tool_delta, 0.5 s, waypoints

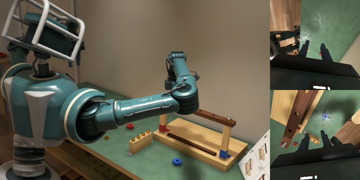R 183 514 1139, 2 100 -1, 6 -1 -100, 39. L -316 430 1466, -1 100 0, 69 1 73, 39. Base. Camera 764, 1 36 93, 100 -2 0

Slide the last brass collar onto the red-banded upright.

R351428585500499520500 B500500500
